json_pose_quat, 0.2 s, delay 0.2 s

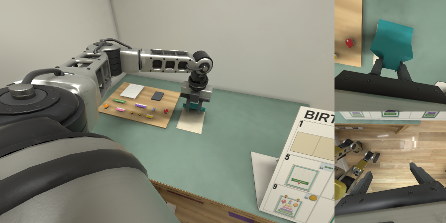R 319 -271 1037, 0 0 -100, 71 -71 0, 100. L 464 320 916, 0 0 -100, 52 -86 0, 33. Base. Head 49 44. Camera 94 62 1324, 47 55 -69, 75 -66 0
{"right": {"position": [0.319, -0.271, 1.037], "rotation": [0.000, -0.924, -0.383, -0.002], "gripper": 0.100}, "left": {"position": [0.464, 0.320, 0.916], "rotation": [0.000, -0.963, -0.269, -0.001], "gripper": 0.033}, "base": [0.000, 0.000, 0.000], "head": [0.855, 0.763]}

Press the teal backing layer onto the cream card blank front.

{"left": {"position": [0.433, 0.301, 0.878], "rotation": [0.000, -0.963, -0.269, 0.000], "gripper": 0.025}, "head": [0.853, 0.762]}
